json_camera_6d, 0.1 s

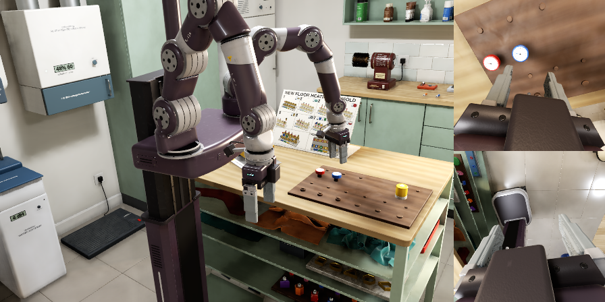R 83 136 974, 6 93 37, -48 35 -81, 94. L 441 25 1575, 16 90 41, 39 33 -86, 55. Base. Camera 759, -6 -93 -37
{"right": {"position": [0.083, 0.136, 0.974], "rotation": [0.876, 0.130, -0.464, -0.479, 0.350, -0.805], "gripper": 0.094}, "left": {"position": [0.441, 0.025, 1.575], "rotation": [0.909, -0.294, 0.297, 0.388, 0.328, -0.862], "gripper": 0.055}, "base": [0.000, 0.000, 0.000]}

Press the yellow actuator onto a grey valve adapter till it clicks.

{"right": {"position": [0.083, 0.137, 0.974], "rotation": [0.876, 0.130, -0.464, -0.479, 0.350, -0.805], "gripper": 0.094}, "left": {"position": [0.486, 0.042, 1.548], "rotation": [0.944, -0.267, 0.194, 0.280, 0.336, -0.900], "gripper": 0.055}, "base": [0.000, 0.000, 0.000]}
